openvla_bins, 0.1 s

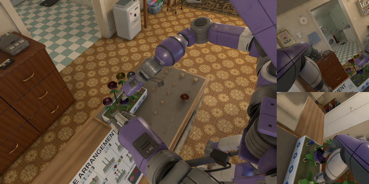R -45 19 936, -16 35 92, -81 49 -32, 33, tips 15 15 125, 13 81 125, 6 43 74, -10 40 66. L -6 103 440, -17 22 96, 63 77 -6, 96, tips 15 12 123, 21 -106 124, 4 -106 125, -13 -107 122. Base. Camera 909, -7 -62 -78

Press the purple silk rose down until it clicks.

128 127 126 128 128 128 81 128 128 128 128 128 128 128 128 128 128 128 128 128 128 128 128 128 128 255 128 128 128 128 128 128 128 128 128 128 128 128 128 128 128
